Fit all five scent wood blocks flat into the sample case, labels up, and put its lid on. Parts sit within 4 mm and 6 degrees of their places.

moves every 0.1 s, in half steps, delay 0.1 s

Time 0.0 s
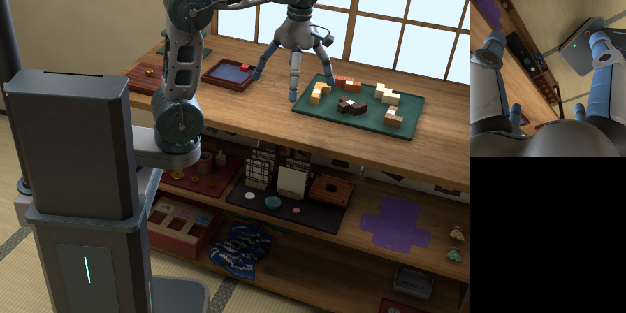C535 R539656561500600500400500509160t500407658i593500658m500593658r407500658e477600533

hold
B500500498
B500500492
B500500483
B500500475
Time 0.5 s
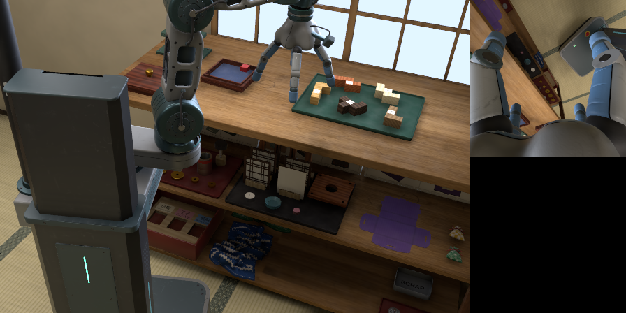C535 R540656559500600500401500512160t500407658i593500658m500593658r407500658e477600532

B500500468
R501500498 B500500460
B500500453
B500500447
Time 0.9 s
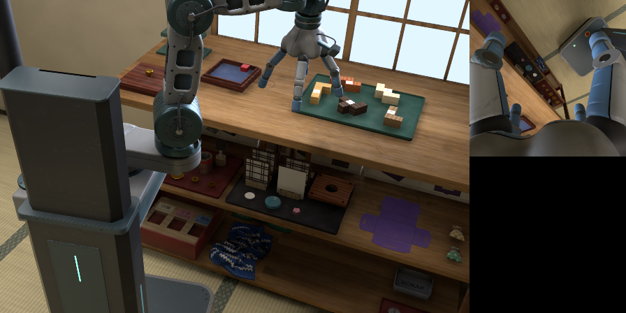C535 R543656547500600500402500521160t500407658i593500658m500593658r407500658e477600528

B500500442
R498500499 B500500436
B500500432
B500500427
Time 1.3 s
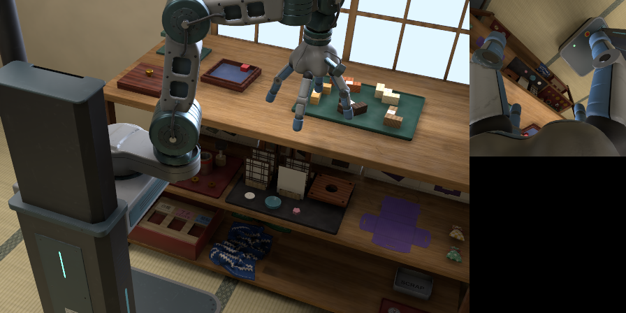C535 R546656525500600500408500539160t500407658i593500658m500593658r407500658e478600519

B500500424
B500500421
B500500419
B500500418
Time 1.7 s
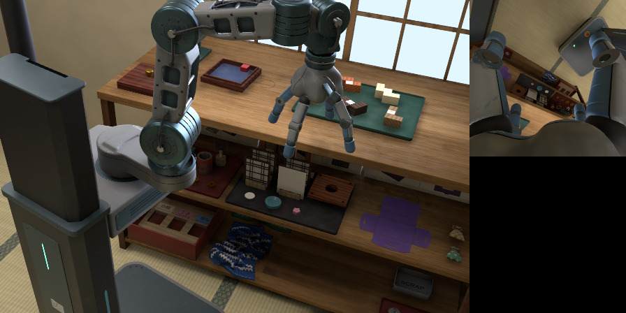C535 R543656497500600500420500559160t500407658i593500658m500593658r407500658e475600507

B500500417
B500500418
B500500419
B500500422
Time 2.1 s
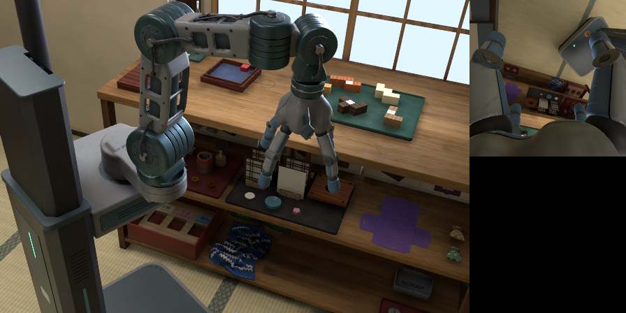C535 R533656469500600500437500578160t500407658i593500658m500593658r407500658e470600495

B500500424
B500500428
B500500432
B500500437
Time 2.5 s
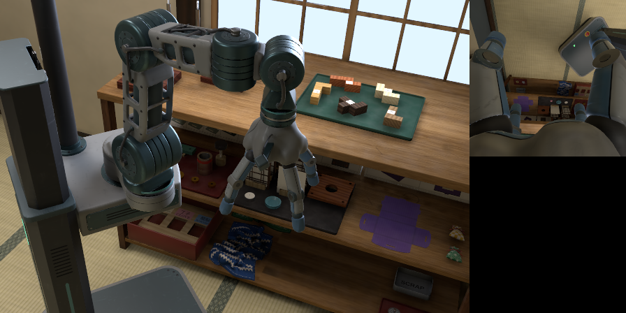C535 R518656446500600500456500590160t500407658i593500658m500593658r407500658e462600486

B500500443
B500500449
B500500456
B500500463
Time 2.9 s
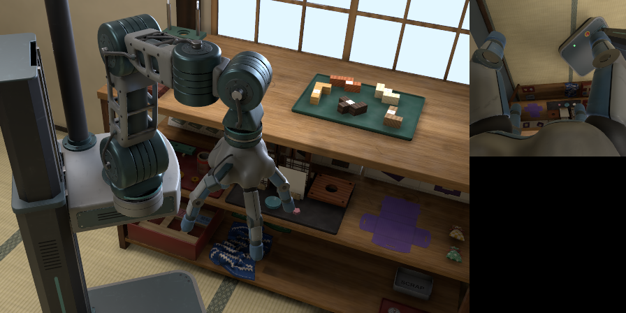C535 R503656432500600500472500596160t500407658i593500658m500593658r407500658e455600480

R502500501 B500500470
B500500478
B500500486
R502498501 B500500494
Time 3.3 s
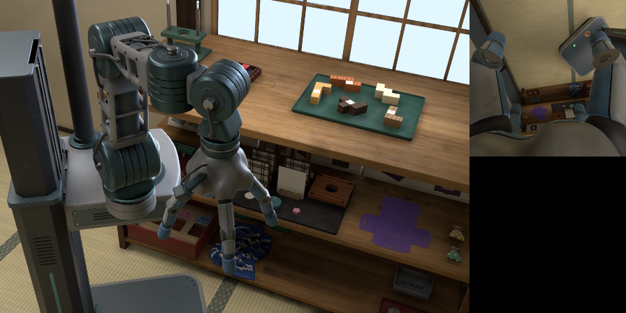C535 R495656426500600500480500598160t500407658i593500658m500593658r407500658e451600478

B507500499
B520500501
B535500501
B546500500
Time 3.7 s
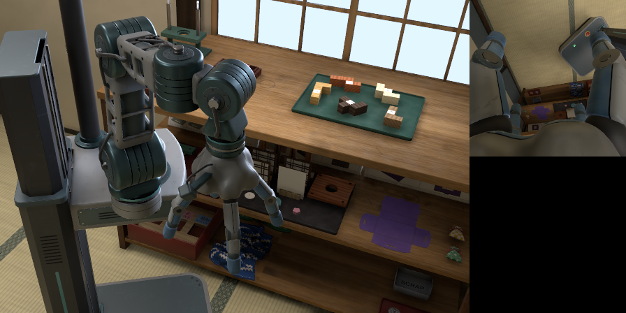C535 R500656426500600500481500598160t500407658i593500658m500593658r407500658e454600478

B552500500
B552500500
B546500500
B535500500
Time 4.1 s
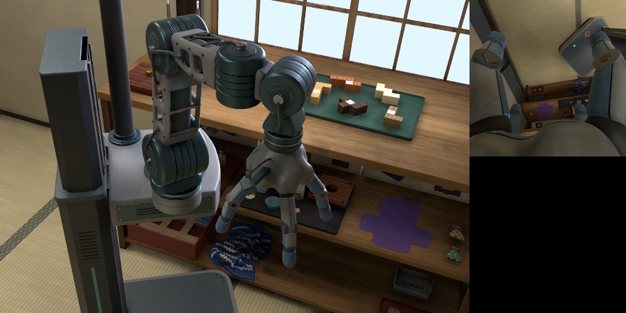C535 R525656431500600500481500598160t500407658i593500658m500593658r407500658e480600483

B519500500
B507500502
B503500509
B505500519
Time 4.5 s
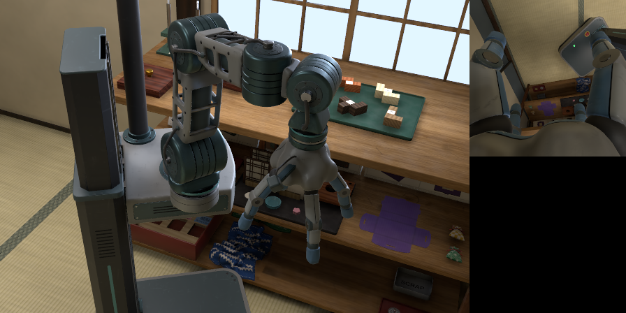C535 R530656432500600500481500598160t500407658i593500658m500593658r407500658e485600484

B508500530
R503500502 B511500539
B513501547
B516501554
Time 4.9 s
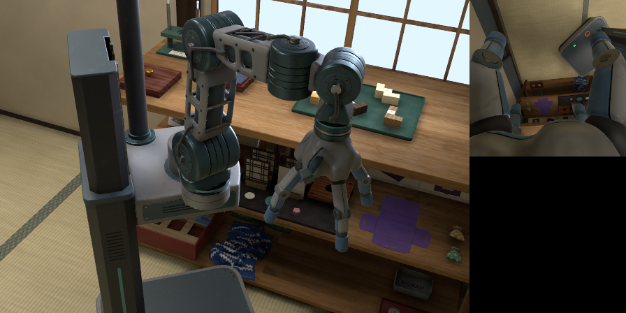C535 R543656440500600500471500596160t500407658i593500658m500593658r407500658e492600487

B518501560
B520501566
B522502572
B523502576
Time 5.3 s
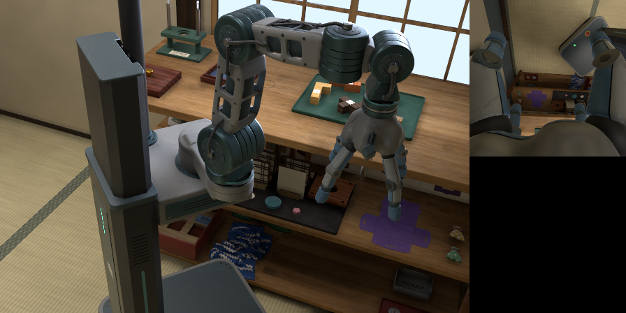C535 R567656460500600500453500588160t500407658i593500658m500593658r407500658e507600496

B523502577
R499498502 B524502578
B524502579
B523502578
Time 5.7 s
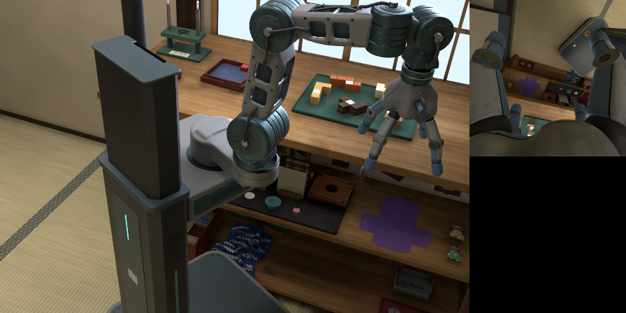C535 R591656491500600500433500575160t500407658i593500658m500593658r407500658e524600511

B523502575
B522502571
B521502567
B519502562
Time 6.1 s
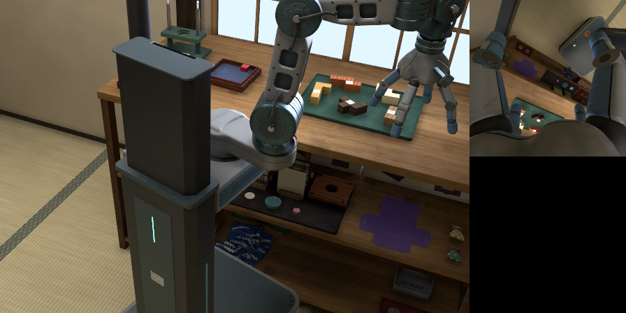C535 R606656525500600500418500557160t500407658i593500658m500593658r407500658e536600529

B516501554
B514501546
R499500497 B512501539
B509501532
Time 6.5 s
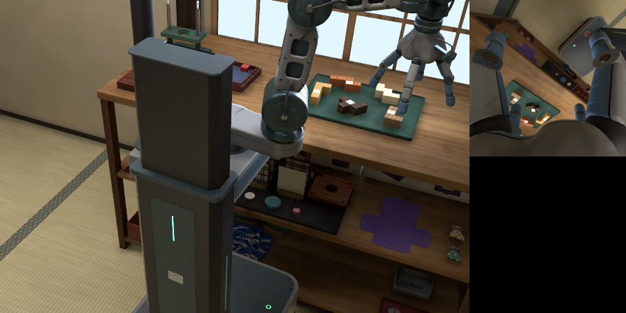C535 R611656552500600500409500542160t500407658i593500658m500593658r407500658e543600547

B506501522
R499500497 B504501512
R499500497
hold
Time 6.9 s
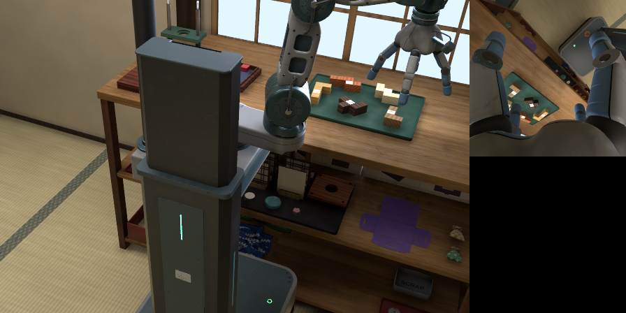C535 R612656559500600500408500538160t500407658i593500658m500593658r407500658e544600551

hold
hold
hold
Ri502500499r498500499 B500500500
Ri509500496r491500496
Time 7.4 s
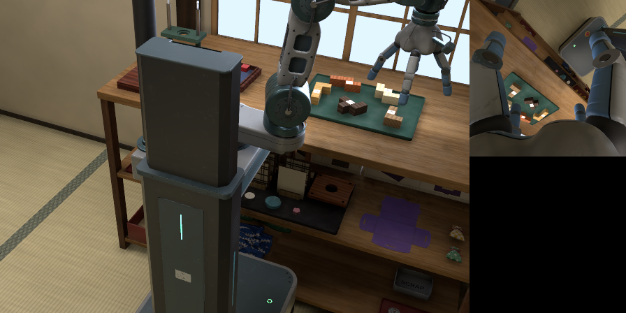C535 R612656559500600500408500538160t500407658i593500658m500593658r407500658e544600551

Ri515500492r485500492
Ri521500488r479500488
Ri517500489r483500489
Ri514500490r486500490
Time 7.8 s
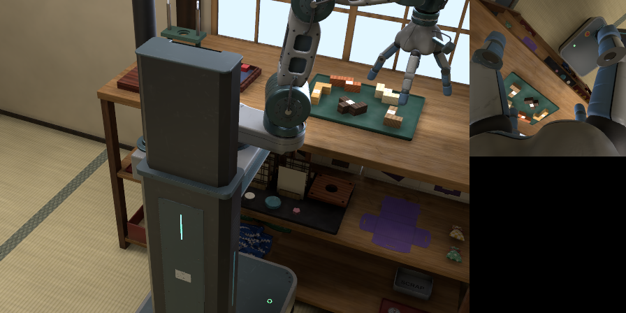C535 R612656559500600500408500538160t500407658i610500649m500593658r390500649e544600551

Ri511500491r489500491
hold
Ri505500496r495500496
R503502507500506500500t500511500m500490500e509502487
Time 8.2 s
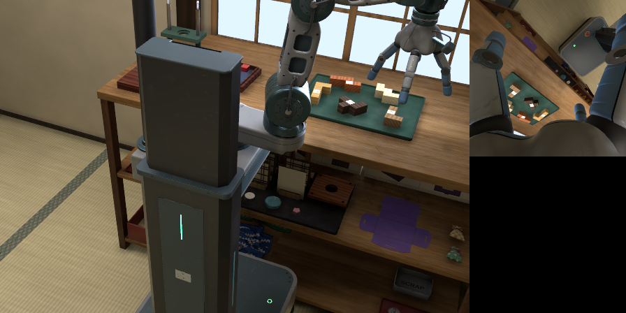C535 R612656559500600500408500538160t500407658i622500640m500593658r378500640e544600551

R506508520500516500500t500512500m500488500e522508467
R507516536500530500500t500511500m500489500e532514459
R510524554500542500500t500510499m500490499e536522474
R512532573503554499500t500511500m500490500
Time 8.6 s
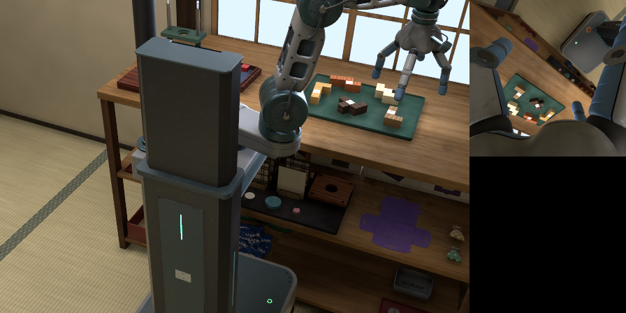C535 R613657563500600499413500549145t500418658i624500638m500582658r376500638e548602545

R514536584503560499500t500511500m500489500
R516536585503564499500t500512500m500489500
R516534585500564500500t500511500m500489500
R516534585500564500500t500511500m500489500
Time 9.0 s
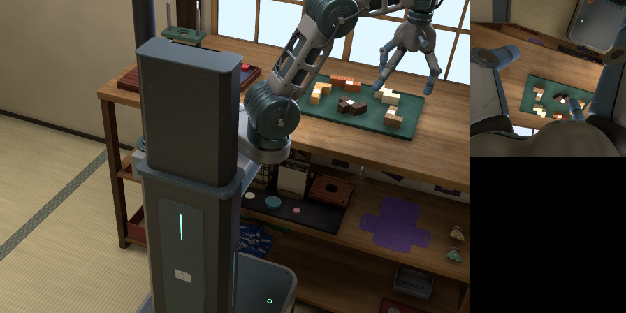C535 R617665582500600500446500584116t500434658i624500638m500569658r376500638e557610550

R517534588501564498500t500512500m500489500
R518532586501564498500t500512500m500489500
R516532585501562498500t500511500m500488500
R518532586501562498500t500505500m500488500
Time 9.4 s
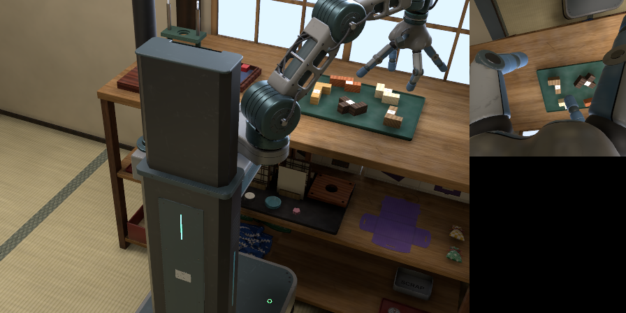C535 R620671597499600499486501599092t500447658i624500638m500558658r376500638e562615558

R516532585501564498500m500498499
R516532585501564498500t500508498i498500502m500490498r502500502
R516532585501564498500t500503499i499500500m500496499r501500500
R519532584501564498500t500508498i498500502m500486497r502500502
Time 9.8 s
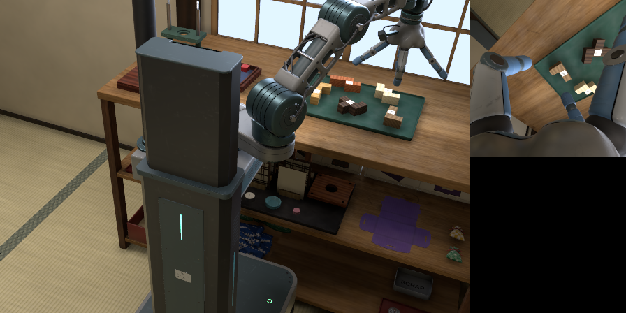C535 R623679616499600500533500594076t500453657i624500638m500549657r376500638e568622571

R519532584501562498500t500497501i501500499m500501501r499500499e526492570
R516534585500562500500
R515532586500564500500
R516532585501564498500
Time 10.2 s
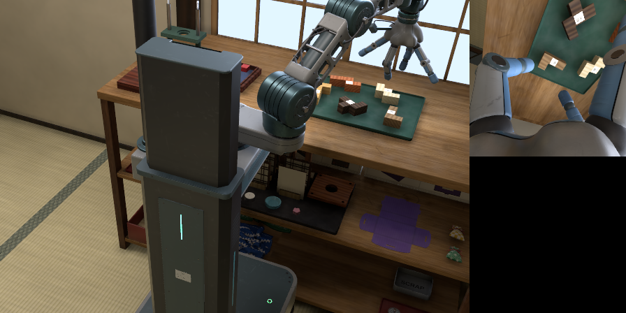C535 R627687636499600499577501564070t500455657i624500638m500544657r376500638e576625590

R517532583501564498500
R516534585501564498500e522538572
R516534585501564498500e522542576
R516540585501564498500e517534580
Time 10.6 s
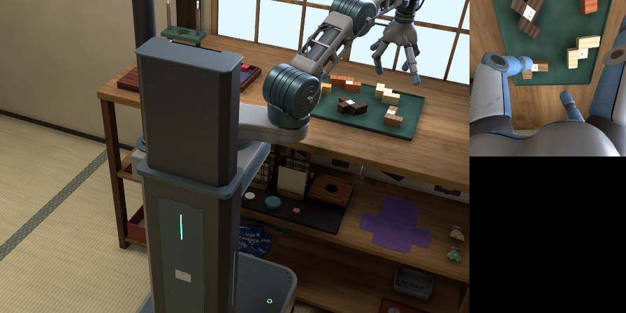C535 R631693652499600500596501527073t500454658i624500638m500546658r376500638e580631601

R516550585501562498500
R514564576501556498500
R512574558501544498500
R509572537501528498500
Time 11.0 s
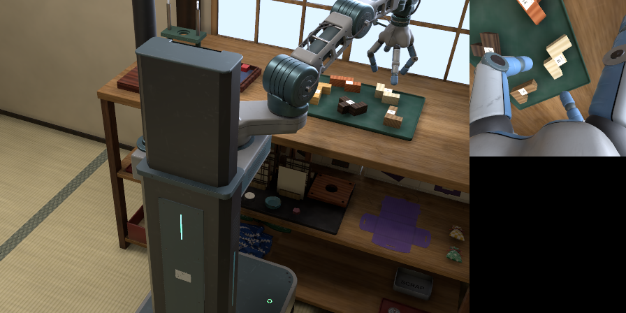C535 R634705671499600500598501478073t500454658i624500638m500546658r376500638e584642621

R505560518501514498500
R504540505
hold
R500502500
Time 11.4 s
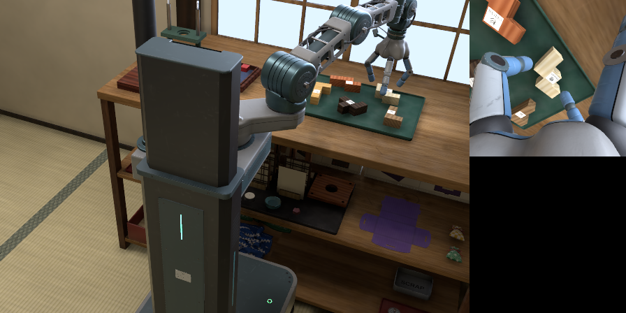C535 R635716674499600500595501468073t500454658i624500638m500546658r376500638e584646624

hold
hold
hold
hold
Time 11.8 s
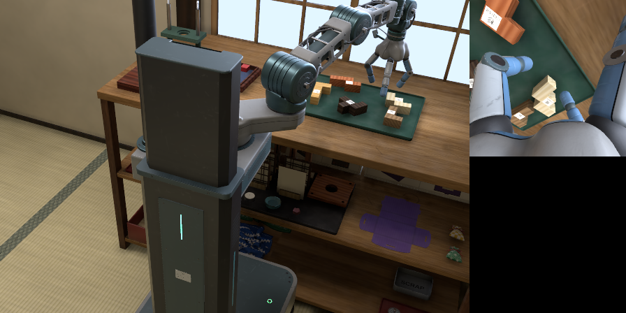C535 R635716674500600500595500469073t500454658i624500638m500546658r376500638e584646624

R507500483
R511500464500498500500e509492472
R517500449e512492460
R518500447500498500500
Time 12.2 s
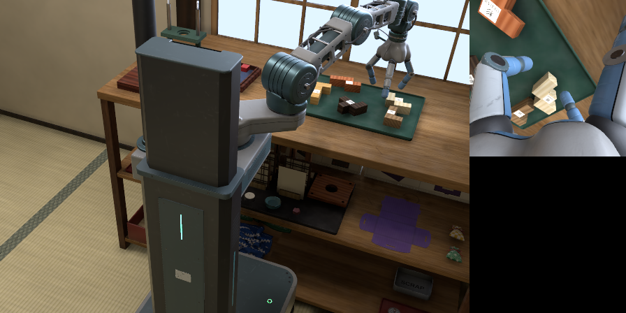C535 R636717671500600500595500469073t500454658i624500638m500546658r376500638e585645621

R517504449
R515508455500498500500
R509518472
R502530489t500504500m500496500
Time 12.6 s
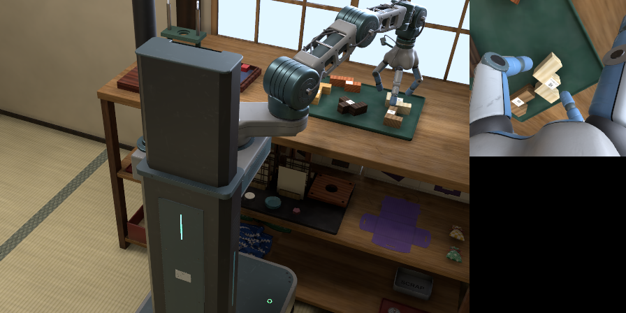C535 R640717660500600500596500471073t500454658i624500638m500546658r376500638e586643612

R500534500t500504499i499500501m500493499r501500501
R500530500t500503500i499500500m500497500r500500499
R501516498t500506499i499500501m500491498r501500501
R500506500t500500501i501500499m500501500r499500499
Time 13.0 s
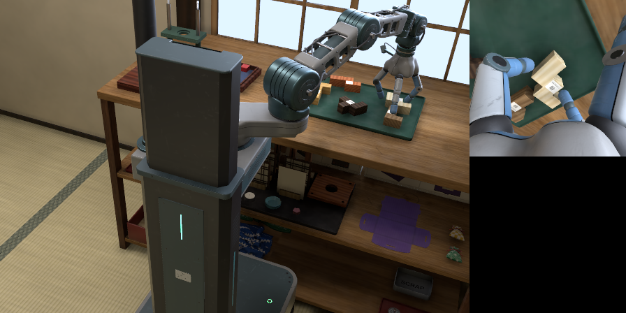C535 R640724659500600500596500471064t500458657i623500639m500541657r376500638e587645612

Ri501500499
Rt500504501m500497501
Rm500491501
Rt500506499
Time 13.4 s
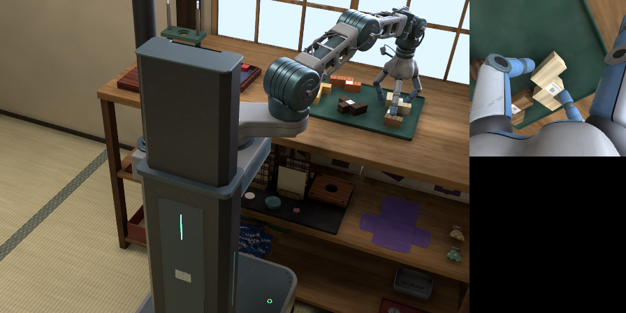C535 R640725659500600500596500471062t500459658i624500638m500540657r375500638e587645612

Rt500506500m500495500
Rt500505498i499500501m500495498r501500501
Rt500511496i496500504m500486494r504500503
Rt500516493i493500506m500476489r507500506
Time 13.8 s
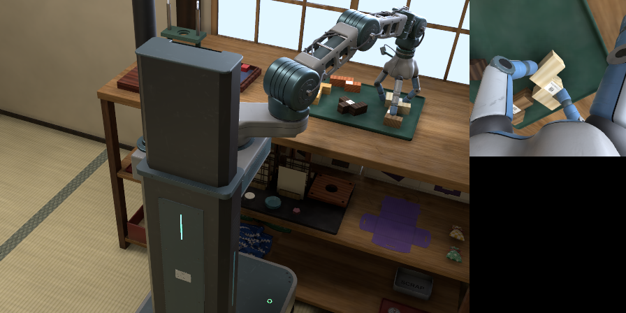C535 R640724659500600500596500471051t500464658i624500638m500535658r375500638e587645612

Rt500516494m500474489
R500498500i493500505r507500505
R500488500i493500505m500474489r507500505
R500476500i493500505r507500505
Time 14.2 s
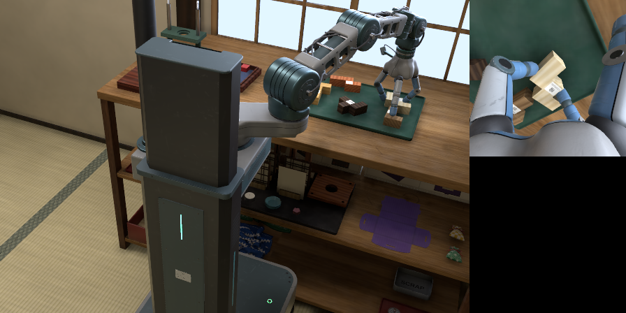C535 R640725659500600500596500471049t500466657i617500644m500534658r382500643e587645612

R500470500i493500505r507500505
R500470500i493500505r507500505
R500480500i493500504r507500504
Ri493500504r507500504
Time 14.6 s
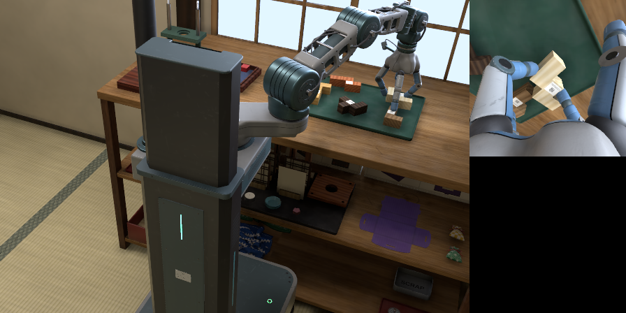C535 R641719659500600500596500471049t500466657i609500650m500534658r391500649e587643612

Ri494500503r508500504
Ri494500503r507500504
R497496501
R493480503500498500500i496500502r504500502
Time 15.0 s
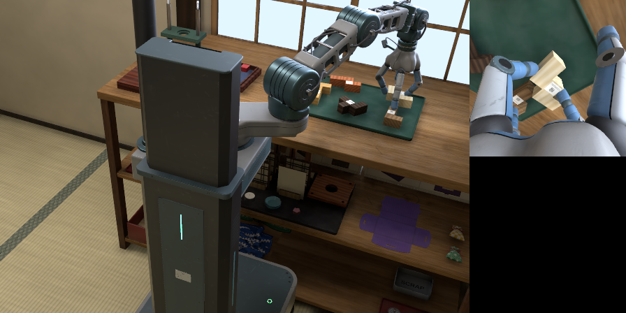C535 R640718659500600500596500471049t500466657i600500654m500534658r400500655e587642612

R482464505500496500500e491486496
R456458512500488500500e475470491
R429464518500480500500e462460489
R406474527500476500500e450458489
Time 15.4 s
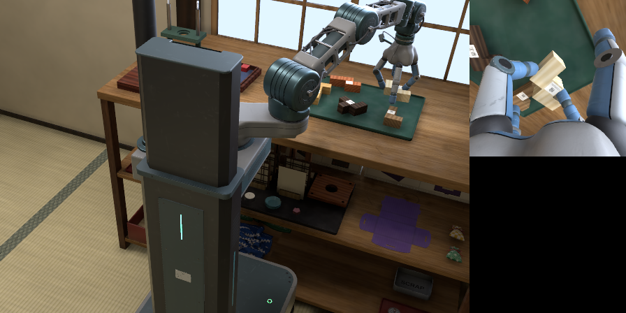C535 R636712660500600500597500475049t500466657i598500656m500534658r403500656e584639611

R395488529497472501500
R392496529497470501500
R392500529499470502500
R392498529500472500500
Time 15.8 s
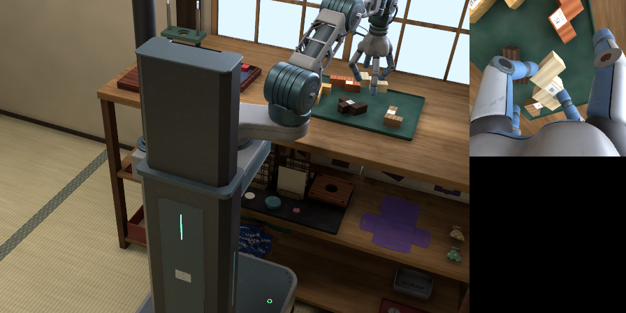C535 R615709666501600499600499495049t500466657i598500656m500534658r403500656e572630609

R392498529500472500500e450482503
R389498530499472502500e452486504
R390500528499470502500e452486504
R392500529499470502500e454488508
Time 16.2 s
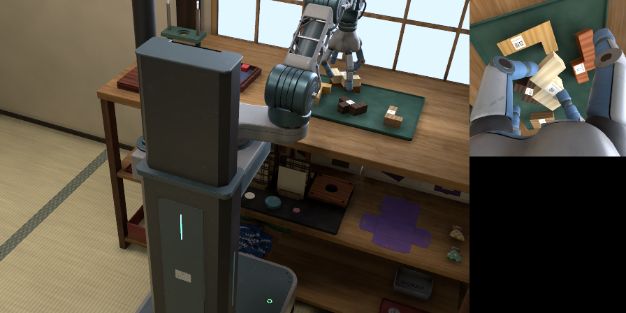C535 R592709672501600500599499516049t500466657i598500656m500534658r403500656e561625609

R391500531499470502500e455490511
R391498531500472500500e454490515
R391500531500472500500e456498516
R392498529500472500500
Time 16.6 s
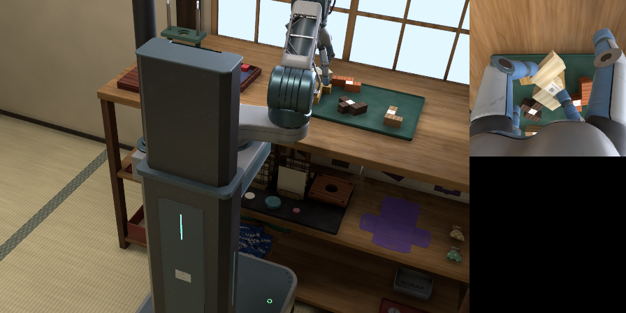C535 R568709679501600500593499537049t500466657i598500656m500534658r403500656e551623612

R392500529499470502500
R391500531499470502500
R392500529500470500500
R392500529502470501500m500473488
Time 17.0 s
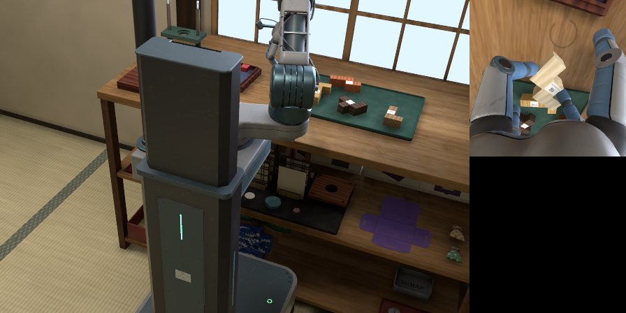C535 R545709685501600499583499556049t500466657i598500656m500534658r403500656e542622617

R392500529502472501500e455512528
R392500529500472500500
R392500529500470500500
R391502531500470500500
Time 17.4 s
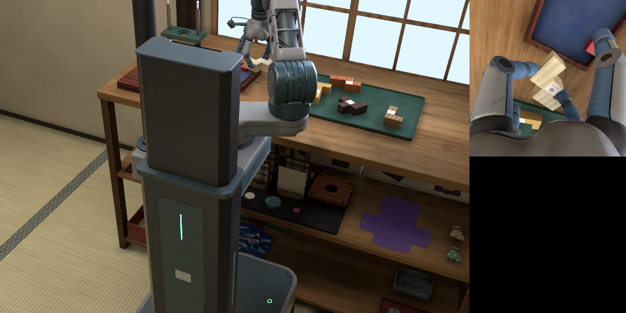C535 R522709691502600500569499573049t500466657i598500656m500534657r403500656e532624623

R395508529500472500500
R401516526502474501500
R418528523502478501500e459530530
R445534514500486500500
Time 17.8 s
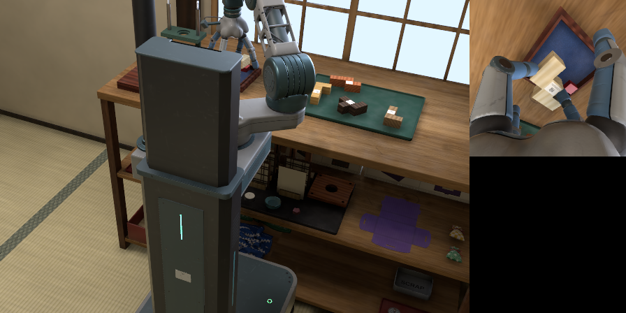C535 R500711698502600500552499585049t500466657i598500656m500534657r403500656e521627631

R471534507500492500500
R491520503
R497508501
hold
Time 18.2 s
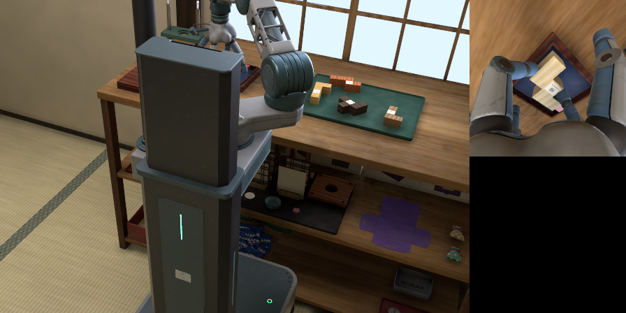C535 R492717700502600500546499589049t500466657i598500656m500534657r403500656e516632635

R500500500
hold
R500502500
R499504502502500501500
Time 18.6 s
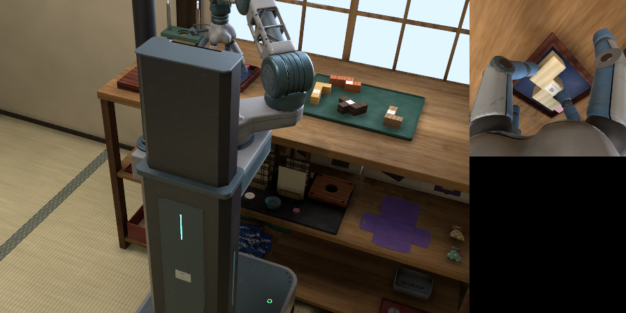C535 R492717700501600501546499589049t500466657i598500656m500534657r403500656e516632635

R499510502
R500514500
R500514500
R500512500
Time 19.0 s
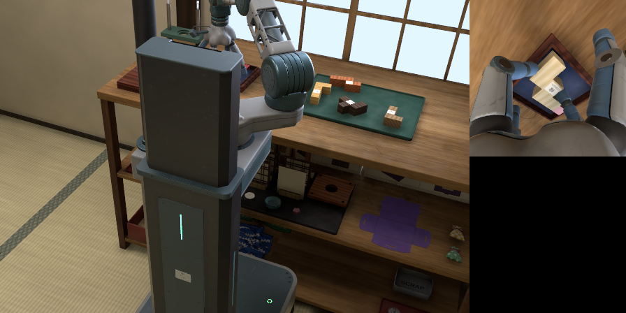C535 R491719700501600501546499589049t500466657i598500656m500534657r403500656e516633635

R498512499
R497514498
R495512497
R497510498
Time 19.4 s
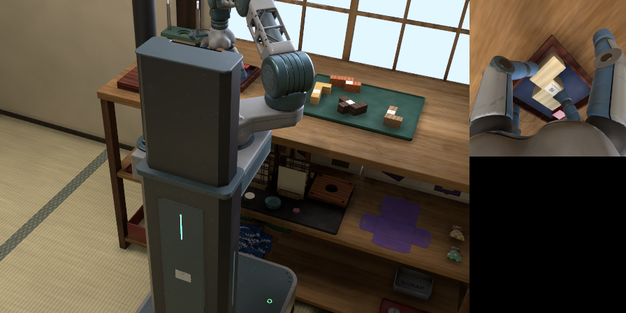C535 R491722700501600501546499589049t500466657i598500656m500534657r403500656e516634636

Rt500514495m500473487
hold
R500504500
hold
Rt500511497m500480492
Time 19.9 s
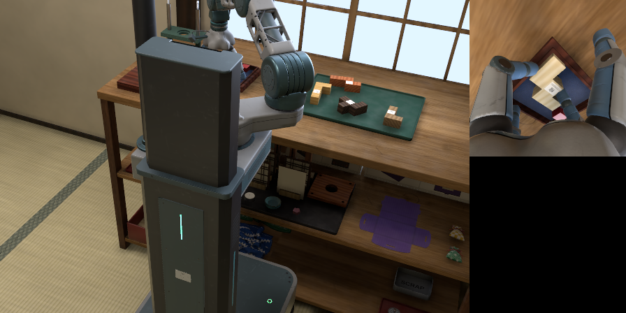C535 R491723700501600501546499589049t500466657i598500656m500534657r403500656e516634636

Rt500504499m500493498
Rt500499500m500501500
Rt500497500m500503500
Rt500494500m500504499
Rt500491500i513500493m500506499r487500493
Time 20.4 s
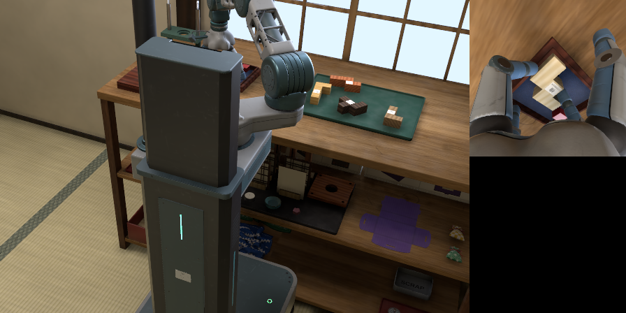C535 R490723700501600501546499589054t500464657i598500656m500537658r403500656e516634636

Rt500491501i517500490r482500490
Rt500496501i517500489r487500492
Rt500500501i514500490m500501501r486500490
Rt500502500i511500491r489500491
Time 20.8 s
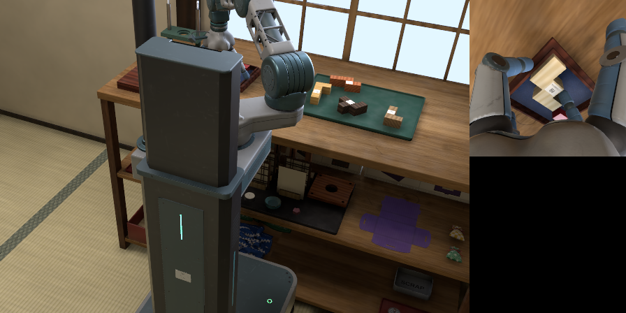C535 R490724700501600501546498589068t500456658i614500646m500542657r388500648e516634636

Rr489500492
Ri505500496
hold
R500496500r499500499
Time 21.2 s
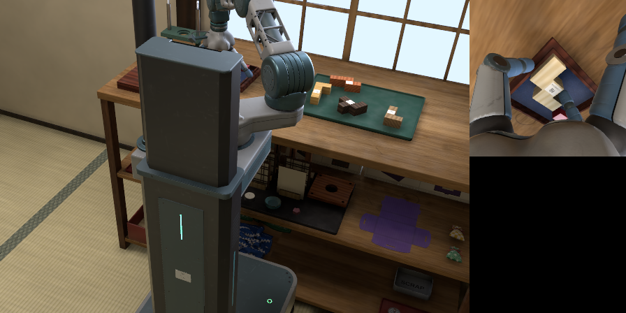C535 R490724700501600501546498589066t500457657i623500639m500543658r377500639e516634636

R500480500
R504462498500498500500t500494500m500506500
R520446492500494500500t500483500m500517500
R540438483500490500500
